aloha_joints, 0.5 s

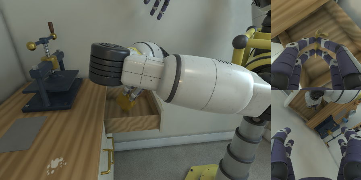R joints 159 10 -123 81 -27 60 136, 654 87 1360, 39 42 -82, -20 91 36, 202, tips 29 -117 235, 29 116 235, -29 116 235, -29 -116 235. L joints 105 37 -105 124 -116 92 9, 689 255 829, 52 24 -82, 22 -96 -15, 1, tips 29 14 235, 29 -12 236, -29 -13 236, -29 12 236. Torso joints 483. Camera 82 948 1350, 56 -69 -46, -78 -62 -1
[1.828, 0.638, -1.834, 2.165, -2.028, 1.603, 0.153, 0.00, 0.029, 0.014, 0.235, 0.029, -0.012, 0.236, -0.029, -0.013, 0.236, -0.029, 0.012, 0.236, 2.769, 0.176, -2.139, 1.410, -0.477, 1.054, 2.378, 1.00, 0.029, -0.117, 0.235, 0.029, 0.116, 0.235, -0.029, 0.116, 0.235, -0.029, -0.116, 0.235, 0.483]

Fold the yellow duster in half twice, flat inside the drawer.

[1.848, 0.546, -1.871, 2.214, -2.064, 1.794, 0.523, 0.00, 0.030, 0.005, 0.232, 0.029, 0.001, 0.230, -0.029, 0.001, 0.230, -0.029, -0.001, 0.230, 2.770, 0.178, -2.139, 1.413, -0.477, 1.052, 2.379, 1.00, 0.029, -0.117, 0.235, 0.029, 0.116, 0.235, -0.029, 0.116, 0.235, -0.029, -0.116, 0.235, 0.483]
